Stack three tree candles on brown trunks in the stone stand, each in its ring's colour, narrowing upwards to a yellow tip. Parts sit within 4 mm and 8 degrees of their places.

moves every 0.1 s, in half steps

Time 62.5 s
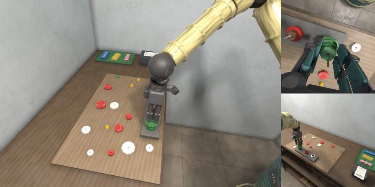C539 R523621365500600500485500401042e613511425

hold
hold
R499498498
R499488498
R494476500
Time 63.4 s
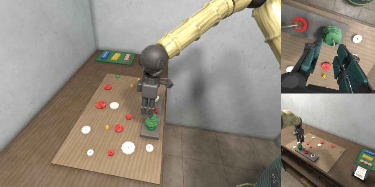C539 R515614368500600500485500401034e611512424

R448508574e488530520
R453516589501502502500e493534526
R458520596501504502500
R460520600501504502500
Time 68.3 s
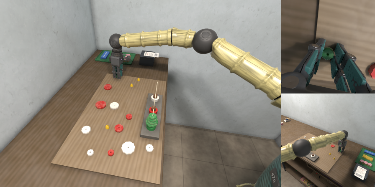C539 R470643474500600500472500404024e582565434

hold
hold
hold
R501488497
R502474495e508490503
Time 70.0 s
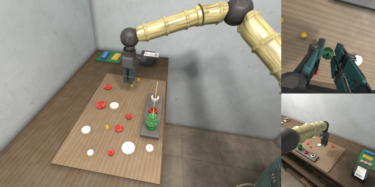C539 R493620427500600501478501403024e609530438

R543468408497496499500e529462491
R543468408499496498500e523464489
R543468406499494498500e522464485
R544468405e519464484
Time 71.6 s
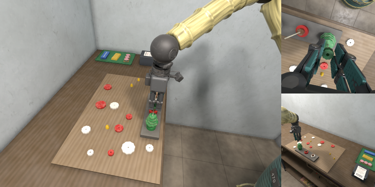C539 R523605365500600500485500401024e619506424

hold
hold
R501508497
R502518499
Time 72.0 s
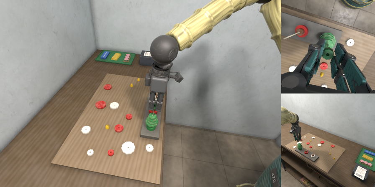C539 R523606365500600500485500401024e619507424

R502530499
R500536500e487514505
R500538500e485516506
R500536500e486512503
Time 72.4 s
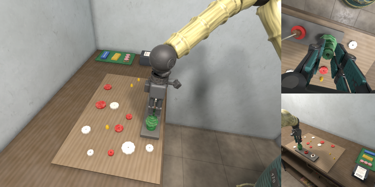C539 R523614365500600500485500401024e616509425

R501528497e488508503
R501516497
R500506500
hold
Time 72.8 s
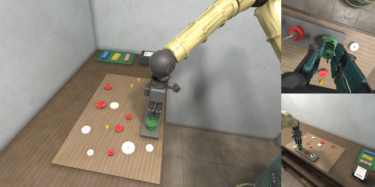C539 R523618365500600500485500401024e615510425

hold
hold
R499500498500500500512
hold
hold
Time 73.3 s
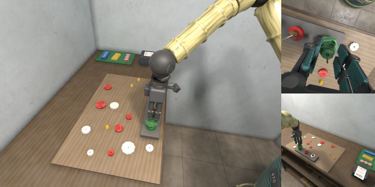C539 R523618365500600500485500401036e614510425

R500498500
R500492500
R498482501
R484474502
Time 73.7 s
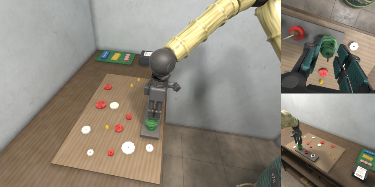C539 R523616365500600500485500401036e615510425

R461470505
R439484504500500500493e462510485
R422508505e441524482
R411530503e426532475
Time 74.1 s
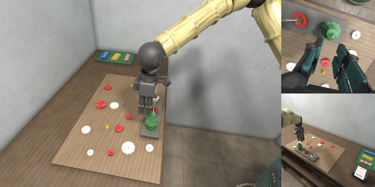C539 R511613366500600500485500401029e608512422

R405544499e418538472
R406554496e417544470
R406558496e417550468
R409558497e423552468
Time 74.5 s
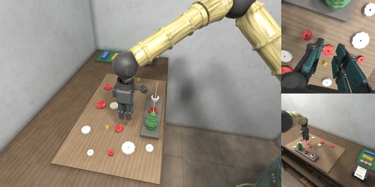C539 R491623366501600500485500401029e590521416

R413558498e426554469
R426550497e438548473
R443536497501500502500e454538477
R463524498
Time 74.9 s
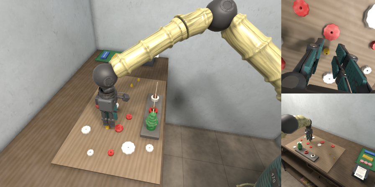C539 R475634366501600500485500401029e577532410

R478514500
R489508500
R496504500
hold
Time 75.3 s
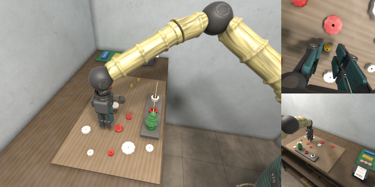C539 R471636366500600500485500401029e574534408

hold
R500508500
R503520501
R503530501
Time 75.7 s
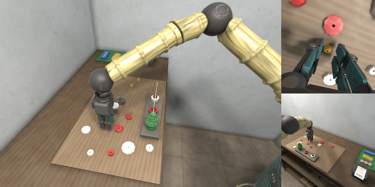C539 R472638366500600500485500401029e574534409

R500530500
R500524500
R500514500
R502506499
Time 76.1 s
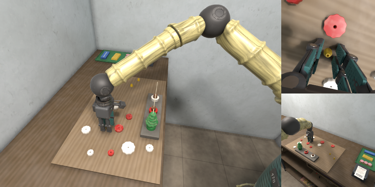C539 R472644366500600500485500401029e572536408

hold
hold
R500500500500500500480
hold
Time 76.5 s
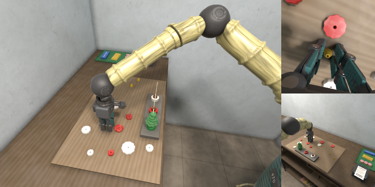C539 R472644366500600500485500401016e573536408

hold
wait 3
R499488498
R502474499e506494504
R506452500e516482507
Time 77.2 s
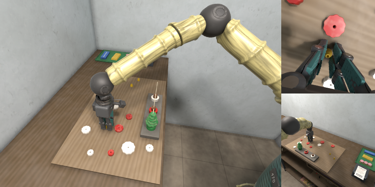C539 R472641366500600500485500401016e573536409

R515432500e526466507
R534420499e541452512
R554422496e552448518
R568428499
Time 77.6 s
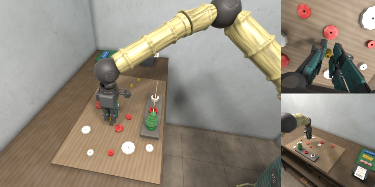C539 R477628366499600500485500401016e582526412

R577434500
R584442499e570452526
R587444498e573458527
R590450499e573462527
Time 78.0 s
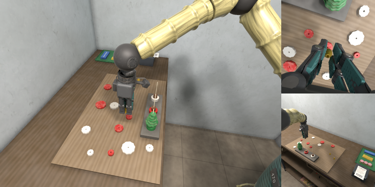C539 R496613365499600500485500401016e598515417

R590458499e575464526
R589470497e570472526
R583480498e563480525
R566490500
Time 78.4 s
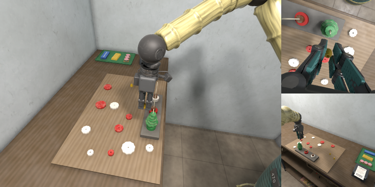C539 R513606365499600500485500401016e613508423

R549500500
R530504499
R515502500
R506502500
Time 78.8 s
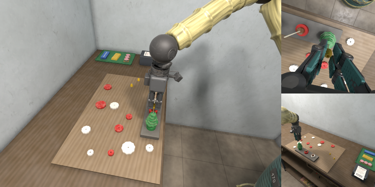C539 R523605365500600500485500401016e619507425

hold
R499500498
hold
hold
R502506499
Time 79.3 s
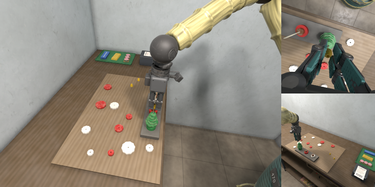C539 R523606365500600500485500401016e619507425

R502516499
R499524498
R499528498e489512504
R500528500e490512506
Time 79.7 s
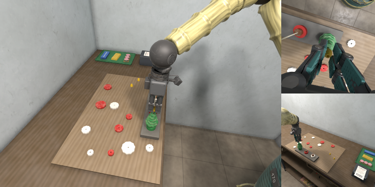C539 R523610365500600500485500401016e617508425

R501526502e491510504
R502520499
R501514497
hold
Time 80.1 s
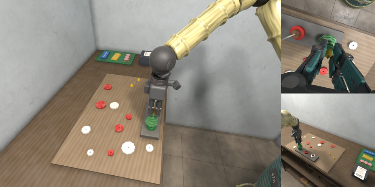C539 R523615365500600500485500401016e616510425

hold
hold
hold
R500500500500500500514
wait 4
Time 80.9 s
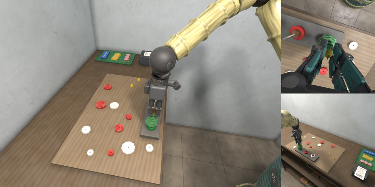C539 R523615365500600500485500401016e616510425

hold
hold
hold
R499492498
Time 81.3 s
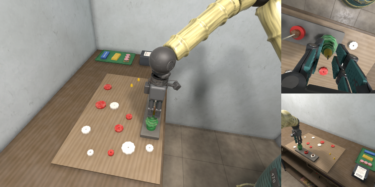C539 R523615365500600500485500401030e616510425

R499480498
R500462500
R498442501e519488499
R486442508500500500537e511492500
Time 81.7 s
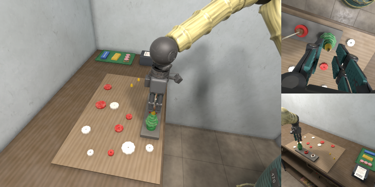C539 R523607365500600500485500401030e618508425

R468462517e495500498
R447494529e473514496
R427524539e454528497
R417542546e441538497
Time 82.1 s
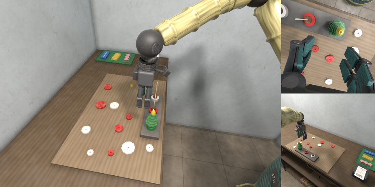C539 R510606372500600500485500401067e613510424

R414548549e437542499
R412548550e437544497
R414550549e438548494
R414552549e437552493
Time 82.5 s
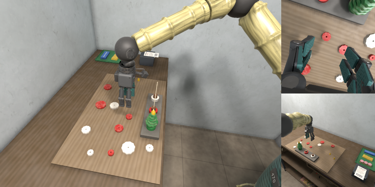C539 R494615382501600499485500401067e600520424

R414550549e438552490
R412550550e437554488
R411550548e436560484
R413550547e437562482
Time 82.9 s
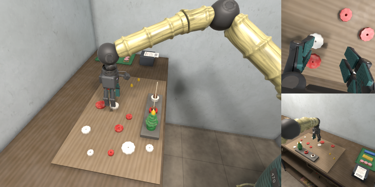C539 R472627394501600499485499401067e585533421

R417548546e440562478
R428540541e447556480
R446532532e459546484
R462520519e473530487
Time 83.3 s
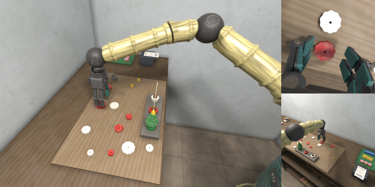C539 R459634401501600499485499401067e574545417

R477512511e484518491
R487504505e491508495
R496502501
hold
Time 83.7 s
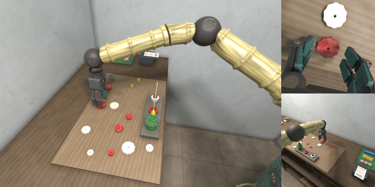C539 R456636403500600500485500401067e571548415

hold
hold
R499510498
R499522498
R501530497
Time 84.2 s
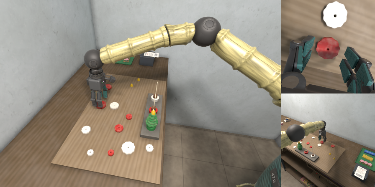C539 R456638403500600500485500401067e571549415

R502532499
R500524500
R500516500
hold
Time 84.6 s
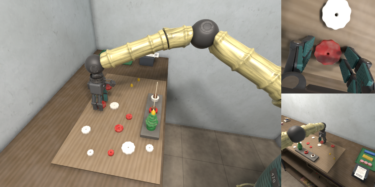C539 R456644403500600500485500401067e570551415

hold
R500498500500500500482
hold
hold
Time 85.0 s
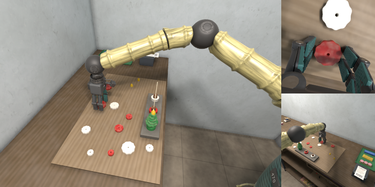C539 R456644403500600500485500401054e570551416

hold
hold
hold
R502488499502500499490
R504474499e510488503
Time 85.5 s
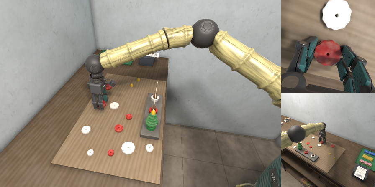C539 R456642403500600500485500401054e570550415

R521452494e524470512
R542438492e542452520
R562432489e558438527
R576434485e568436531
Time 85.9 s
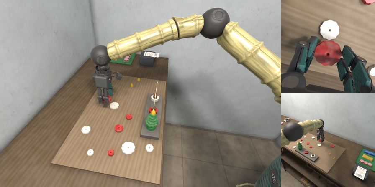C539 R464631401500600501485501401054e579541419

R584436484e573436532
R588438483e576440530
R588438483e577444528
R588442483e576450524
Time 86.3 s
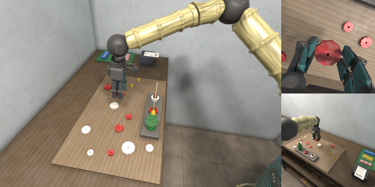C539 R483618398499600501485501401054e595527426

R590446482e578454523
R592452483e580460524
R596460482e582464524
R600470482e582470524
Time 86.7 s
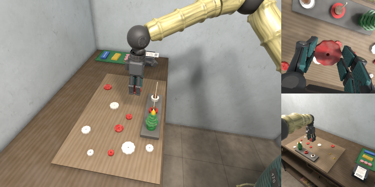C539 R505607394499600501485501401054e612518431

R598482481e579476525
R590492484e572484523
R572498487499500498500e557490519
R552502490
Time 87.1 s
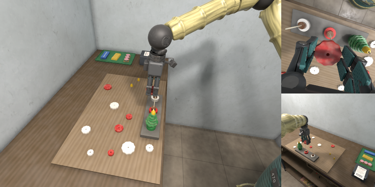C539 R523605391499600501485500401054e628514436

R531502492
R517502495
R507500497
hold
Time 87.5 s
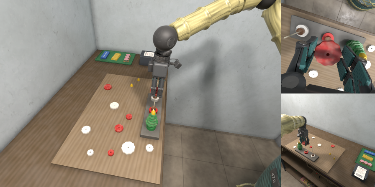C539 R527606390500600500485500401054e631513436

hold
hold
R500508500
R500516500
R500524500
